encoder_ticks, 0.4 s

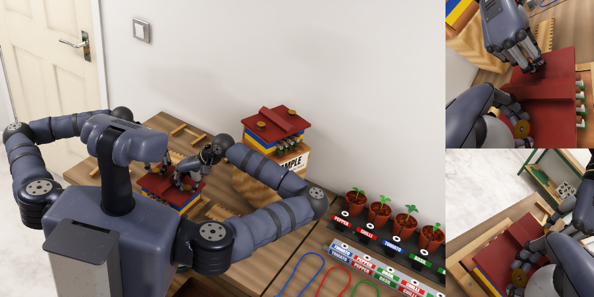R joints 86 44 -80 116 100 -62 -16, 426 -50 106, 0 0 -100, 6 100 0, 20, tips 16 29 124, 23 63 124, 6 65 124, -10 40 64, -22 40 57. L joints 85 47 -79 112 96 -62 -10, 474 77 107, 0 0 -100, -28 96 0, 20, tips 15 -28 125, 24 -63 126, 6 -63 126, -10 -40 65, -21 -39 59. Torso joints 623. Base. Camera -672 -394 1153, 78 17 -61, 26 -96 7
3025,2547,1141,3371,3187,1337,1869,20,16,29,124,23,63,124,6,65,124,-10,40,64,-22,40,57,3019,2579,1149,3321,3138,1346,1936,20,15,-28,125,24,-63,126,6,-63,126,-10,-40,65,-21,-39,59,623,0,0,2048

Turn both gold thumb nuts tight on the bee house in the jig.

3037,2559,1128,3414,3104,1364,2023,2,18,58,113,22,52,121,6,53,120,-10,40,60,-21,40,54,3005,2563,1169,3278,3211,1310,1791,3,19,-59,112,21,-47,120,5,-50,119,-10,-40,61,-20,-40,55,623,0,0,2048
